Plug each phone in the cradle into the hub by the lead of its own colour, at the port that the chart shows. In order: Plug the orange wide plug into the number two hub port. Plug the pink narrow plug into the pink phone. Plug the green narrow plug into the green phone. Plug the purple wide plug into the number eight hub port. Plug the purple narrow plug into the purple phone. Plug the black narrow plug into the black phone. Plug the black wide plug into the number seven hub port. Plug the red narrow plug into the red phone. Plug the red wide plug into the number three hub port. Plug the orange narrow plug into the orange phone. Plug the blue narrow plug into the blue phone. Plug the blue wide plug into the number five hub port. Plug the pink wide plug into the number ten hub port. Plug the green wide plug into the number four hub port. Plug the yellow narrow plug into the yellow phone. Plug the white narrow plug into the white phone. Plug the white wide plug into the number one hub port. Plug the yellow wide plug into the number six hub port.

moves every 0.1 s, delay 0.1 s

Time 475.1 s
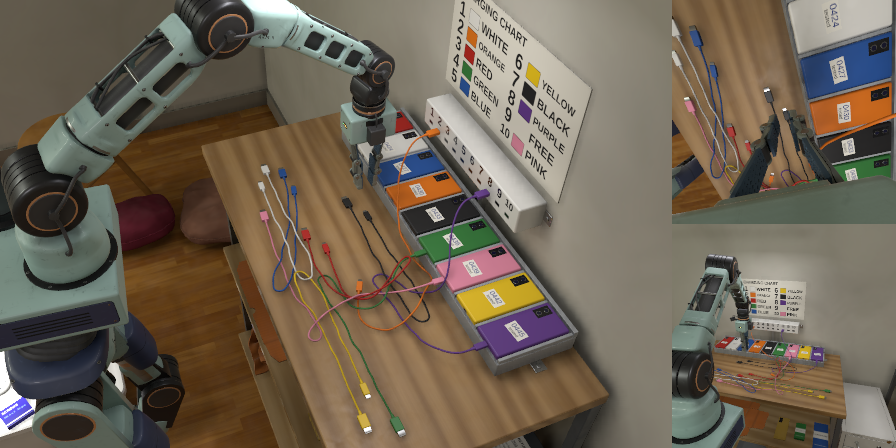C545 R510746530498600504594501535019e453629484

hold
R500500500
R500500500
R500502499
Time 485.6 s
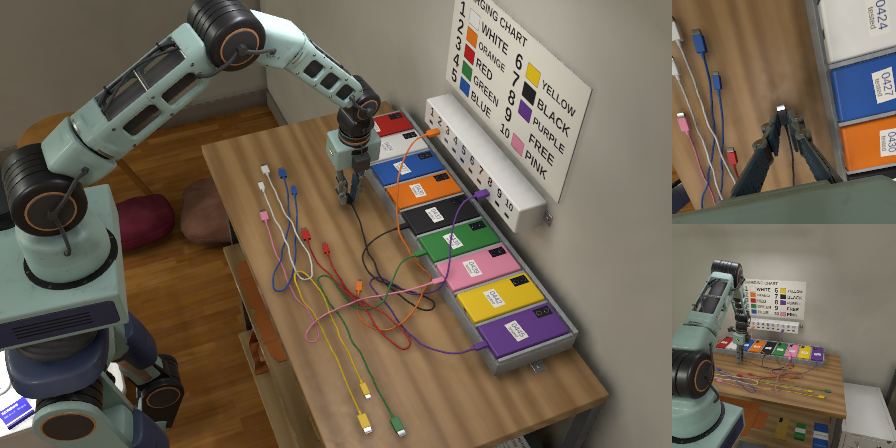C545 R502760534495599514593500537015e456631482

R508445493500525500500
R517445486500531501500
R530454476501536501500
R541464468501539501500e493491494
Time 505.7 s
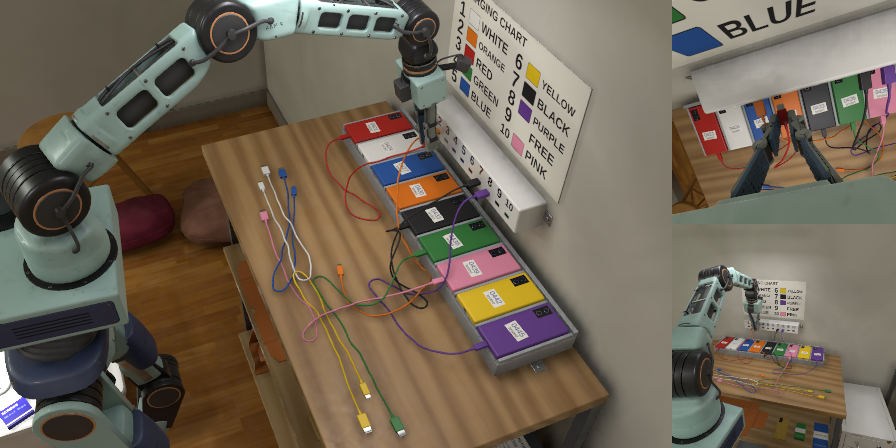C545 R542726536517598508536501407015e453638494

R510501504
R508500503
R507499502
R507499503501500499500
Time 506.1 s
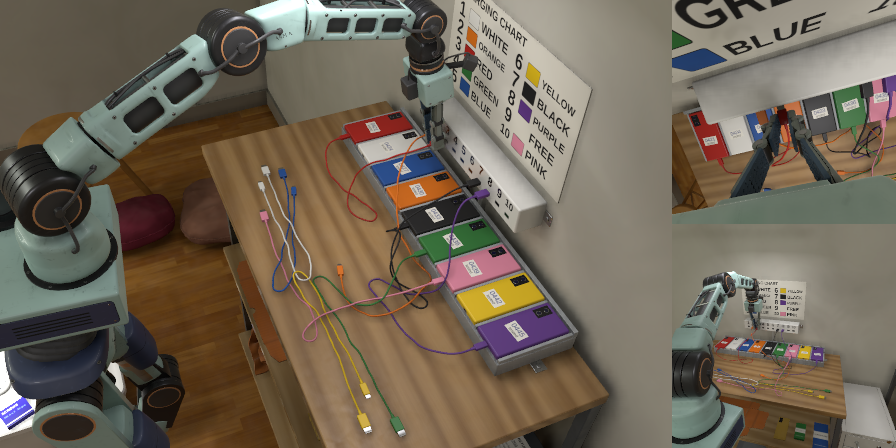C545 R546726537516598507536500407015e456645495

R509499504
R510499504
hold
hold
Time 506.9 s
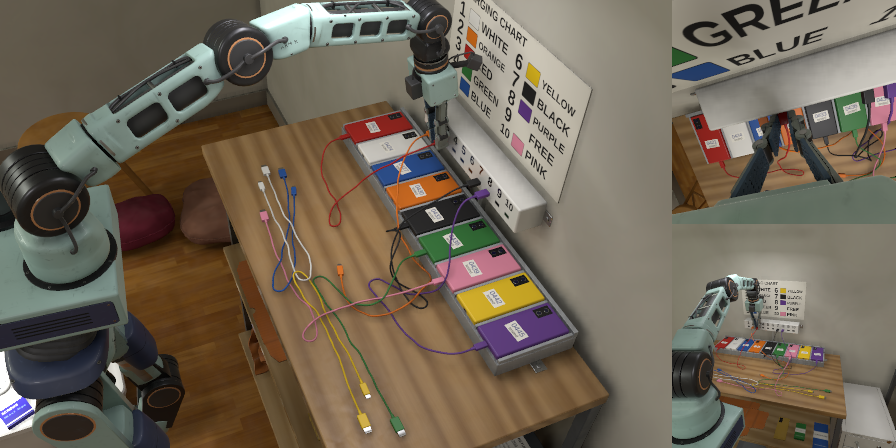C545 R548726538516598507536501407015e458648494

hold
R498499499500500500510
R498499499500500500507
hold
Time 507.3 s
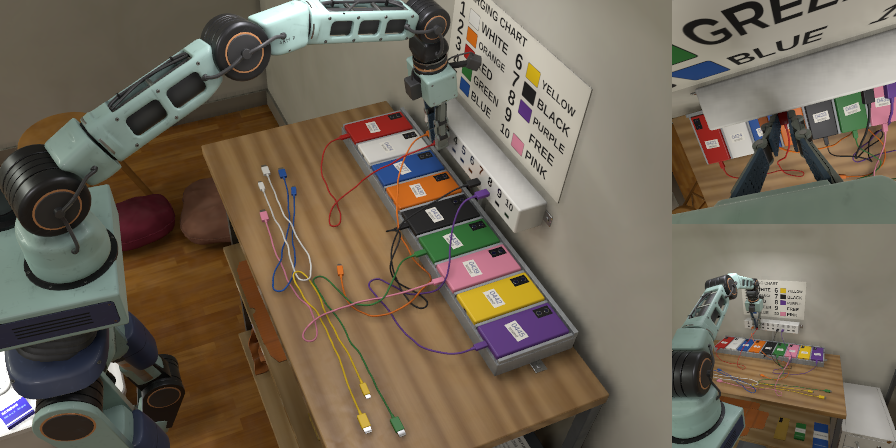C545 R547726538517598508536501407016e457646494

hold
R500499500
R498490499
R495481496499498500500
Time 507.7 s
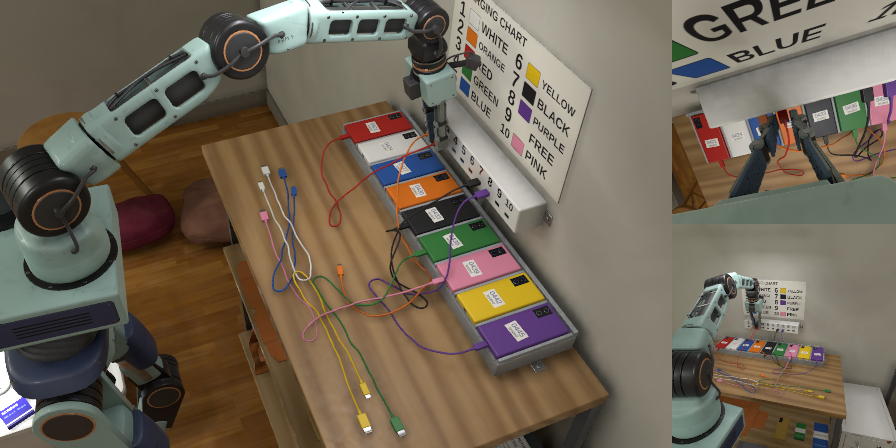C545 R547726538517598508536501407022e457646494

R486477488499493501497
R476481479499488502500
R467493469499481502500e476451485
R461507464498475503500
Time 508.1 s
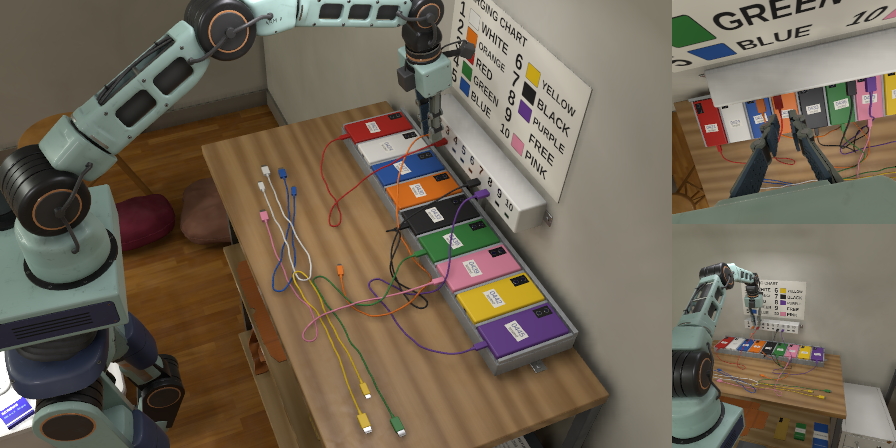C545 R541717533515598508545500411019e451633491

R460519463497471503500
R461528463497468503500
R462533465496466504500
R464535466496465503500
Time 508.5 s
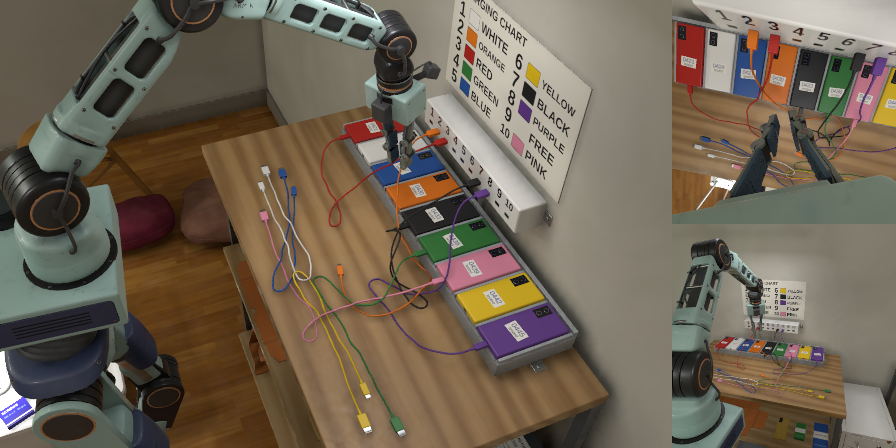C545 R524724517509599511578500437019e444617482

R465536467496466502500
R466535468496469502500
R469532471496474501500
R472530474497479501500
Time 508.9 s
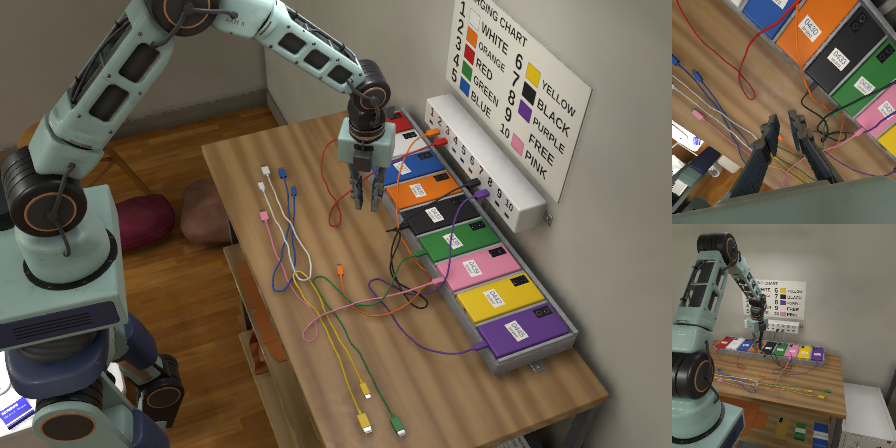C545 R508740502502600508599500483019e444613473

R477525479498485501500
R483521483498490501500
R488518489499494500500
R493514494500497500500
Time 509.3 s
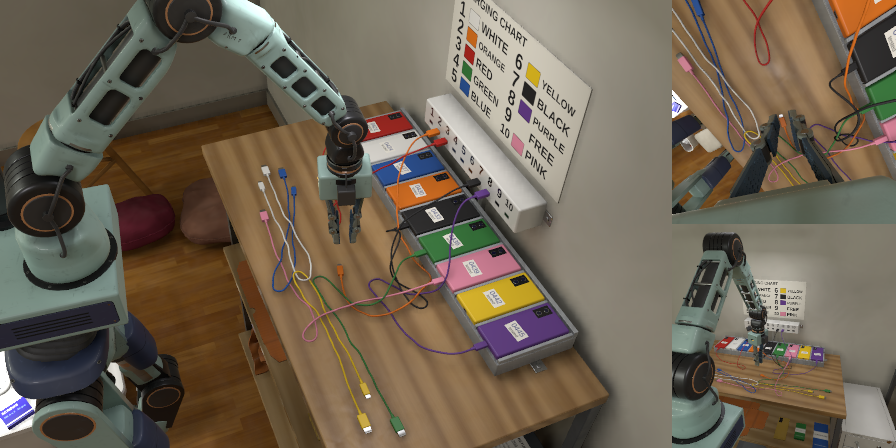C545 R498751493499600504600500508019e446614470

R497507497
hold
R500500500
hold
R501503498
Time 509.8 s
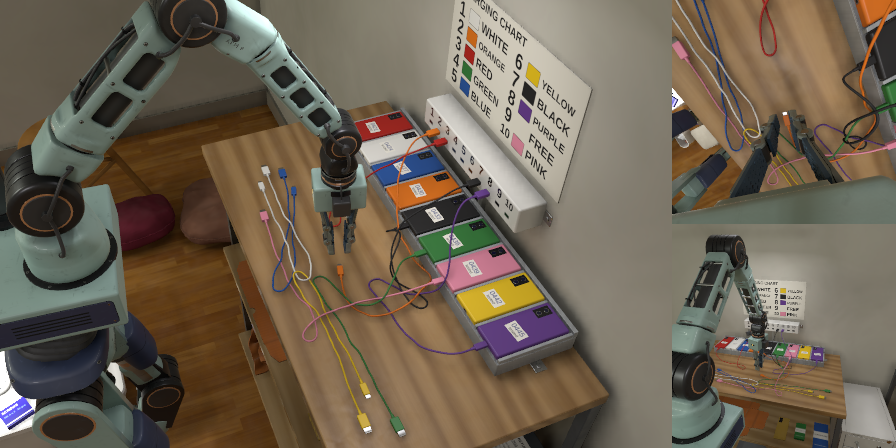C545 R496755491499600504599500511019e447615469

R501514488500501500500
R502526479500502500500
R501526484
R500519495
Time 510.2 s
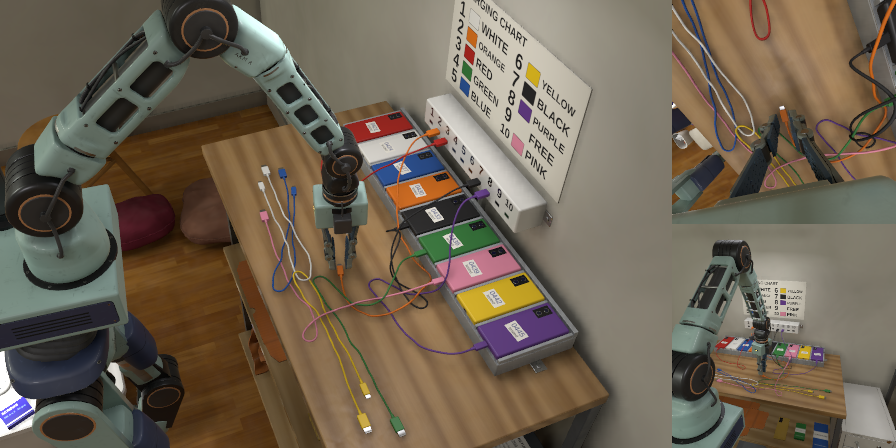C545 R497762485499600504600500509019e451618467

R500509501
R500503500
hold
hold
R500500500500500500481
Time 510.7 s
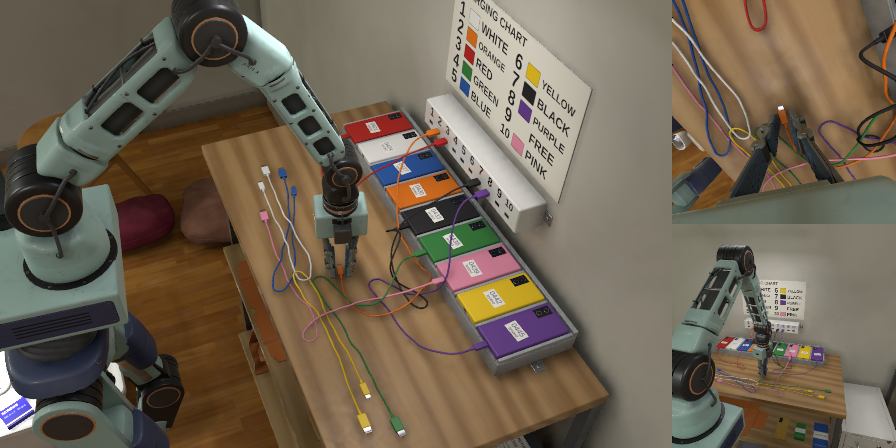C545 R497766485499600504600500509019e454621467

hold
hold
hold
hold
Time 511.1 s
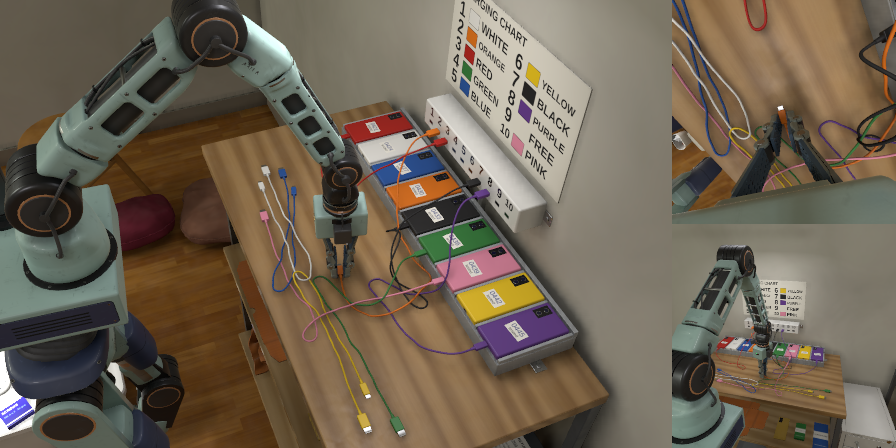C545 R497766485499600504600500509011e454621467

hold
R500490500
R500478502500502500500
R502468508500509500500e481482507
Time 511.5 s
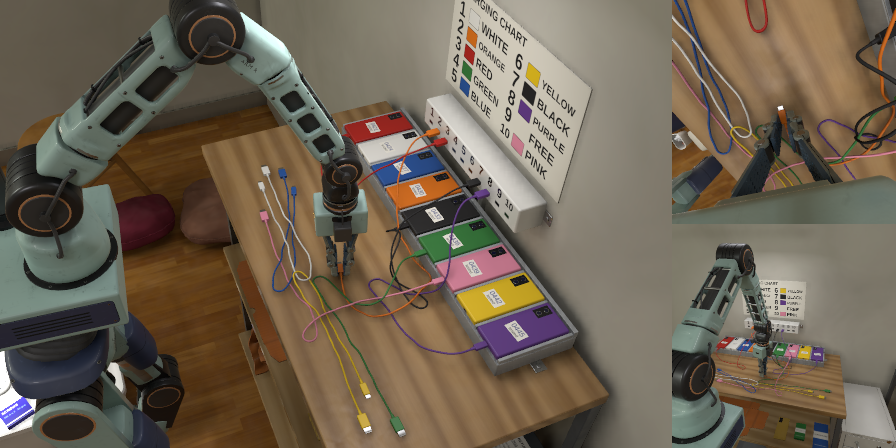C545 R497763485500600504600500509011e453620467

R504464516500517501500
R507465529500527501500
R510469540500534500500
R511476545500537500500
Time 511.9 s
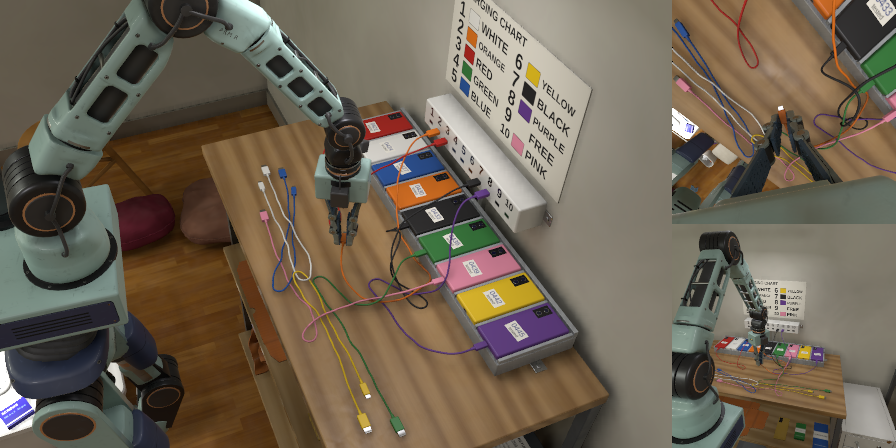C545 R499748494501600505597501477011e444613472

R511482546501538500500
R513491546501538499500
R515501544501537499500
R516519533501533499500
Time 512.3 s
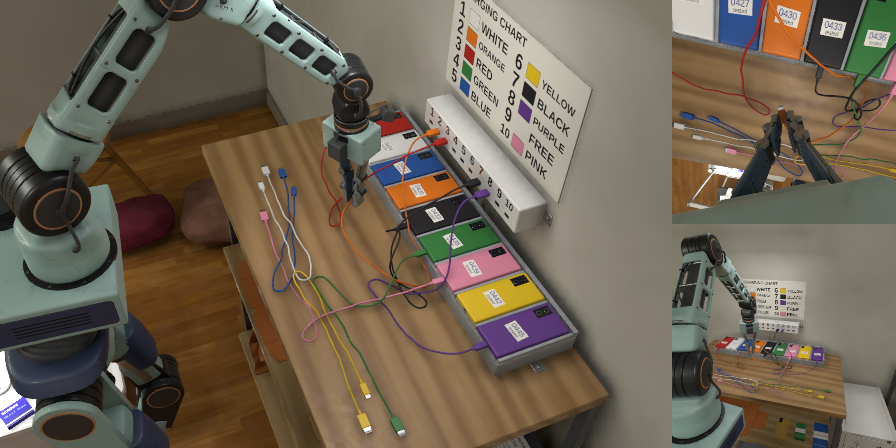C545 R505742515503600504569501428011e439615486

R516533519501528499500
R516535510501520499500
R517527506501512499500
R516515505501506499500
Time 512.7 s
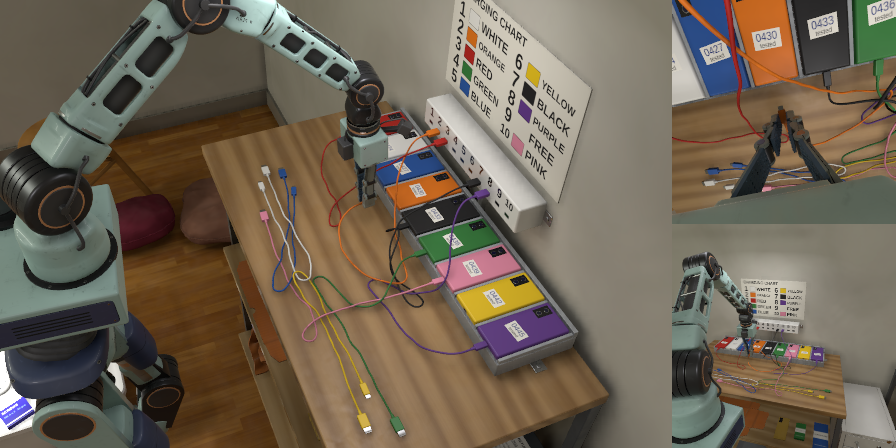C545 R511754523505600502539500408011e443628497

R514506504
R508501503
hold
R500500500
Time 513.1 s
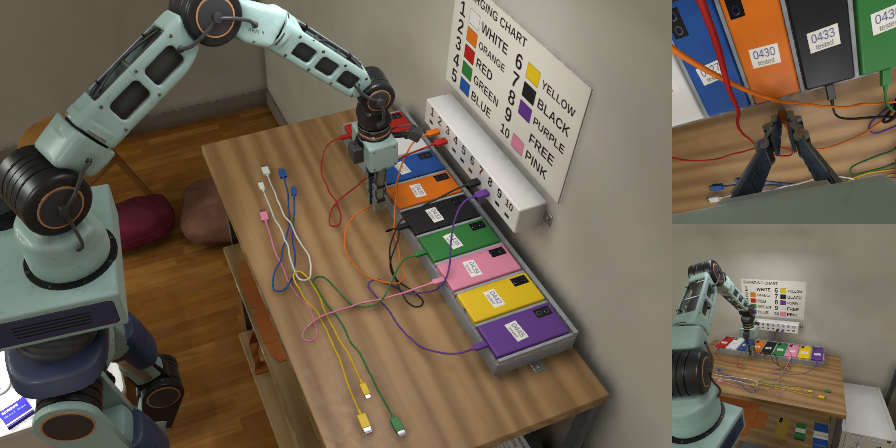C545 R516757524505600503536501407011e447634498

hold
R501500500
R505500501
R508499503
R509500503
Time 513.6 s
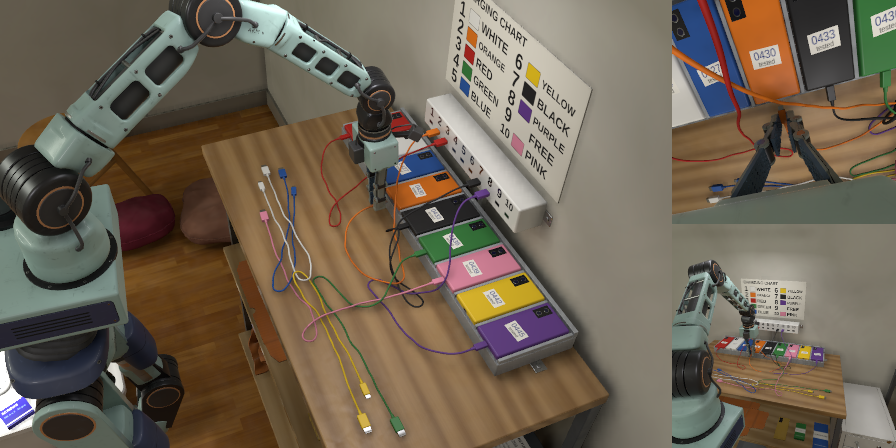C545 R517757524505600503536501407011e447634498

R508500503
R507500503
R508500503e501507504
R508500503e501506503
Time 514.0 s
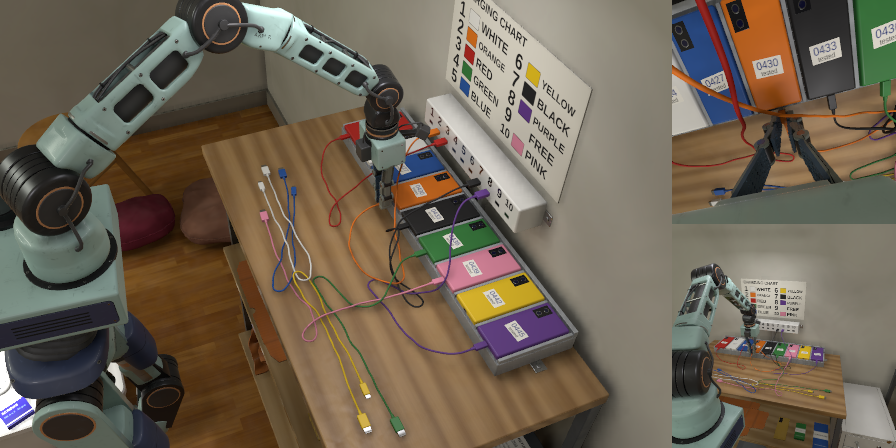C545 R520757526505600503536501407011e449637498

R508500503
hold
hold
R501500500
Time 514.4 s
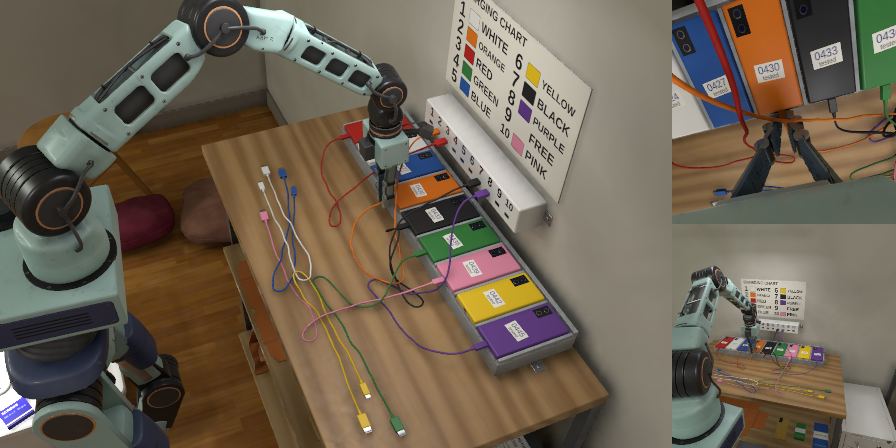C545 R521757526504600503536501407011e449639499

R497500498
R496500498
hold
hold
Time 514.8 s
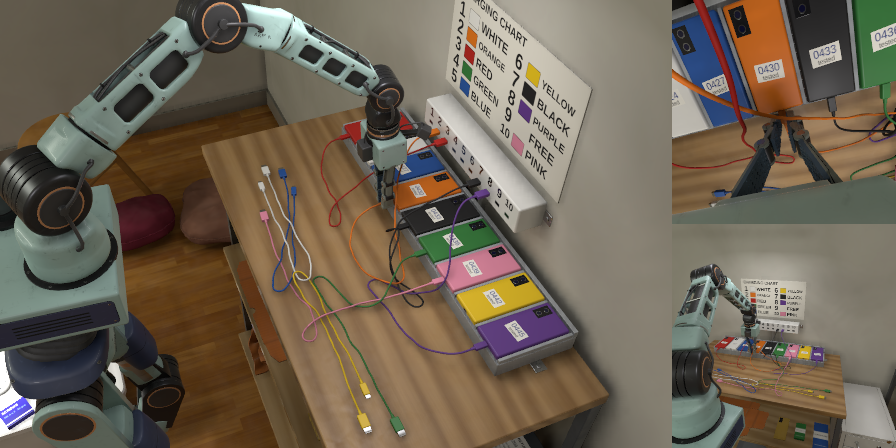C545 R521757526506600503536501407011e448637499

R498500500499499500510
R498500500499499500508
hold
hold
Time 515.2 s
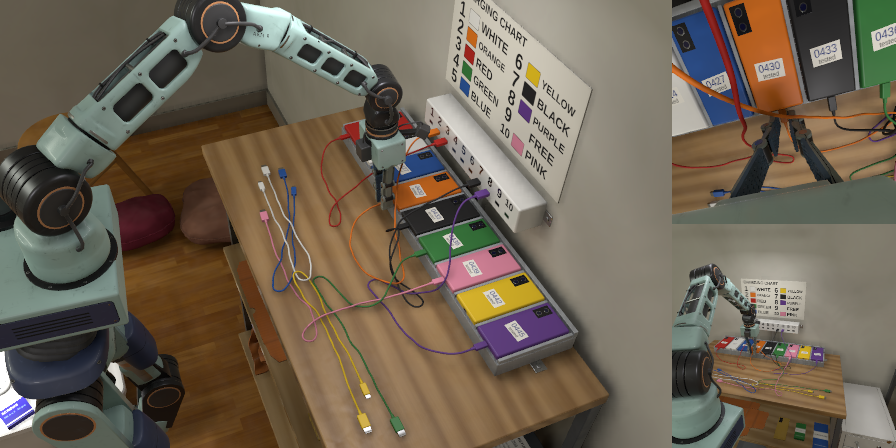C545 R520757526506600503537500407019e448637499

R500494499
R500483499
R500471500500497500500
R499461500500491501500
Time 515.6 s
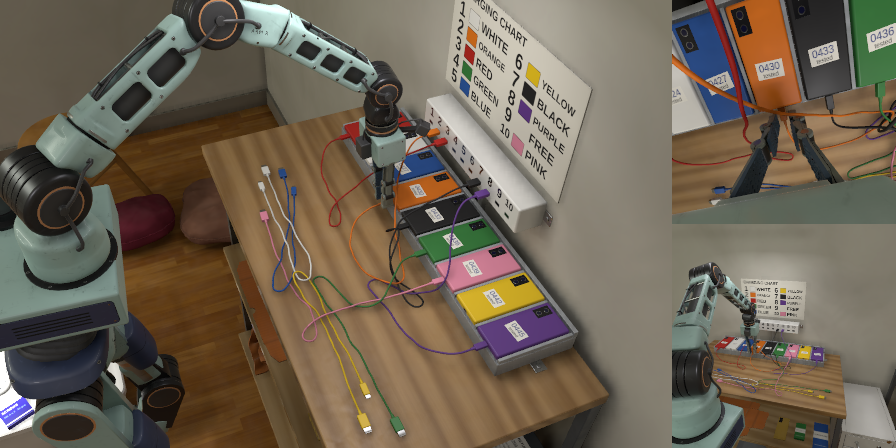C545 R520754526506600503537500407019e447635499

R495454502500485501500
R489450505500479501500
R477462514499474501500
R463489523499471501500
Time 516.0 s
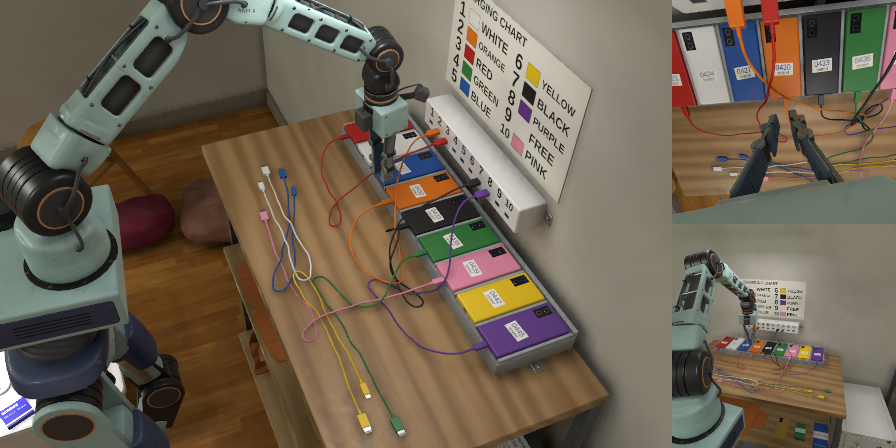C545 R518734527505600504556501417019e442624494

R454512530499469501500
R452523531499468500500
R454526530499468500500
R453527530499469501500e489503514
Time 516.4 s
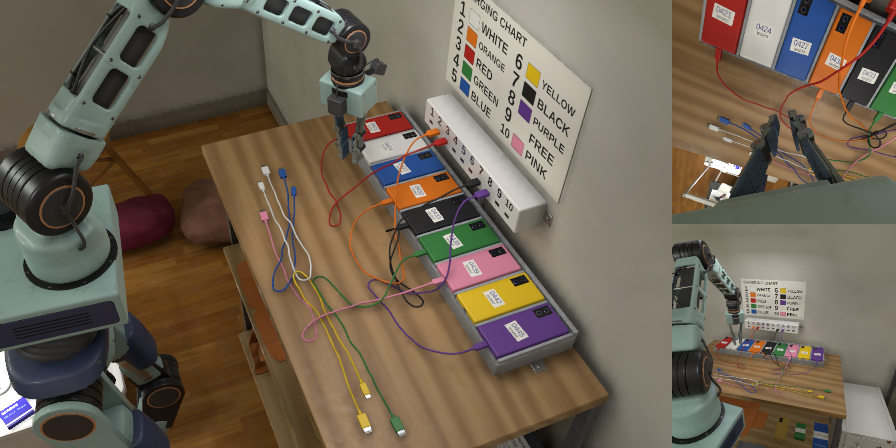C545 R500735538502600504587500451019e435619495

R456525528500474501500
R459523526500478501500
R465521522500482500500
R473518518500488500500
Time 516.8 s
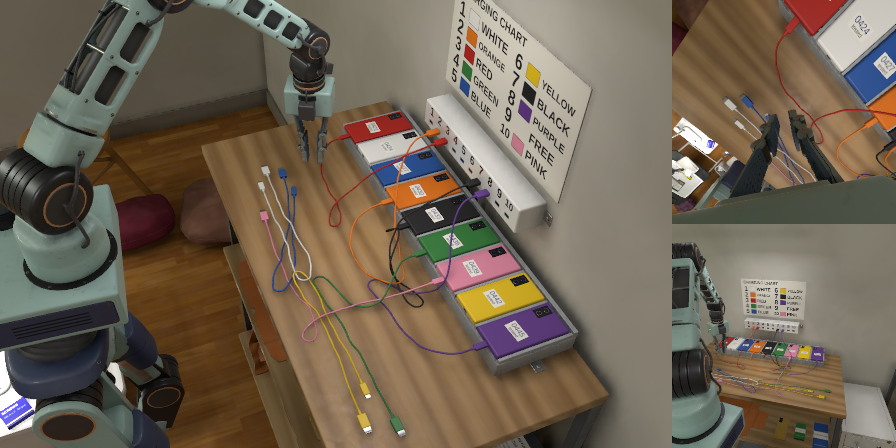C545 R480747550500600504600501490019e431621501

R480516513500492500500
R488514508
R494510504500499501500
hold
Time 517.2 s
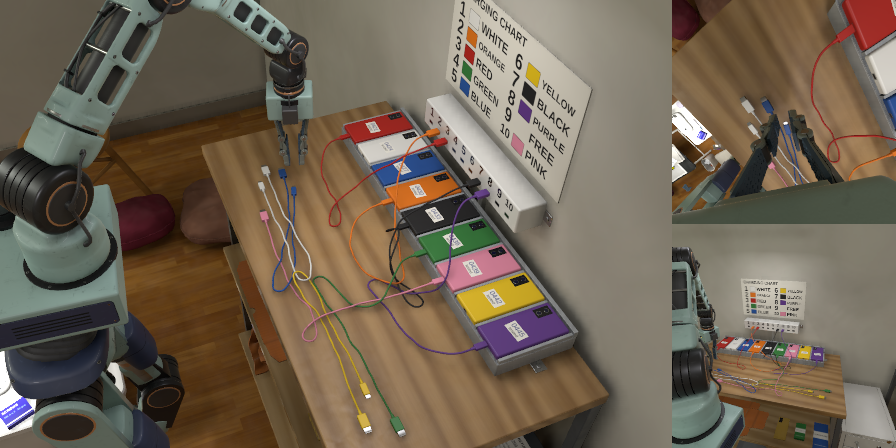C545 R471754556500600504600500504019e429623505

hold
hold
R506514493500499499500
R510527488500498499500
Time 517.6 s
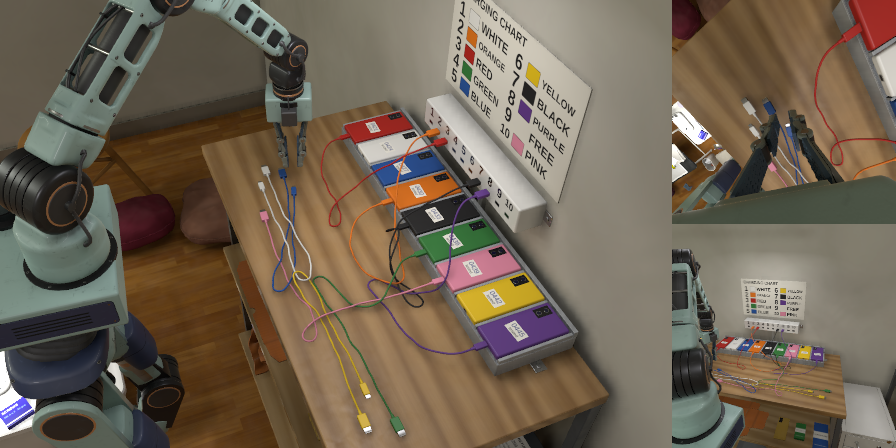C545 R470755557499600504600501504019e430624506

R508528491
R502519497
R496510499
R493503499
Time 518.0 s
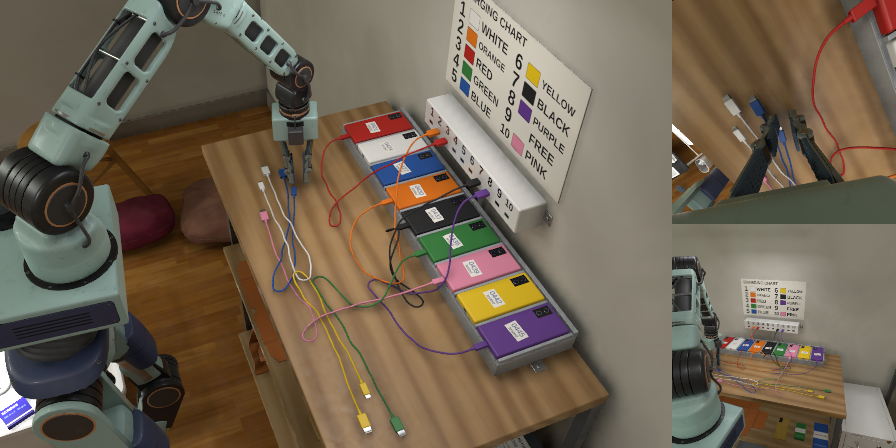C545 R473765553500600504600500506019e434630507

R493500499
R494500497
R497500489
R500500481
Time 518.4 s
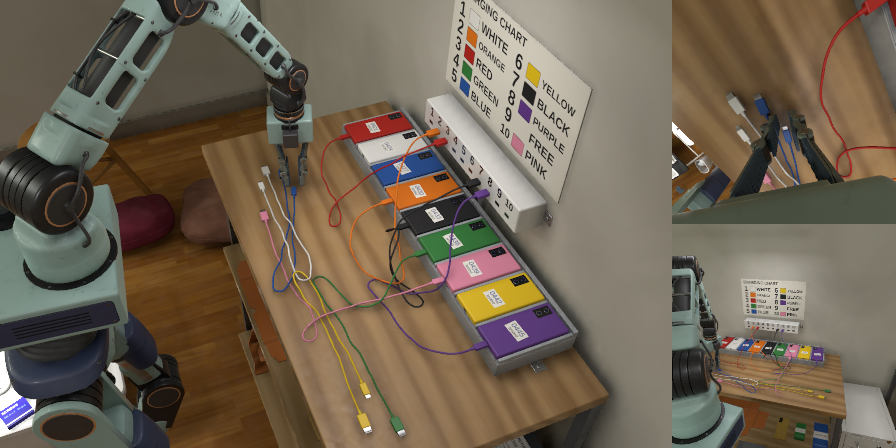C545 R471766553500600504600500506019e433629507

R502500479
R501500483
R500500491
R500500497
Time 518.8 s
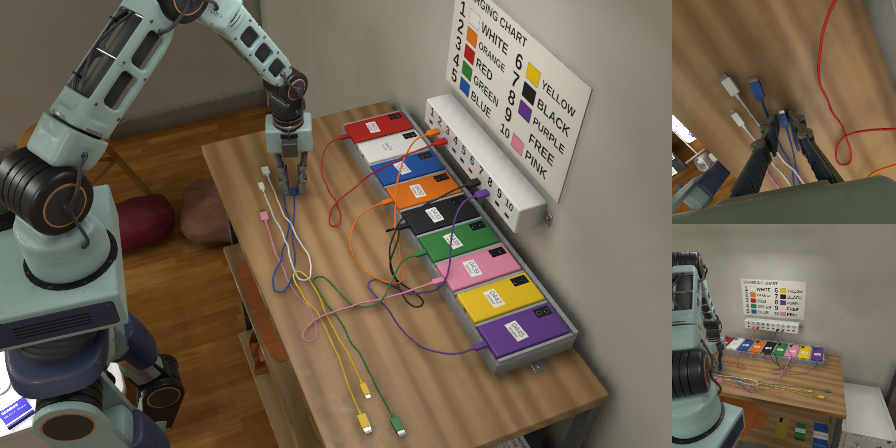C545 R471766545500600504600500506019e434626503

hold
hold
R500500500500500500481
hold
hold
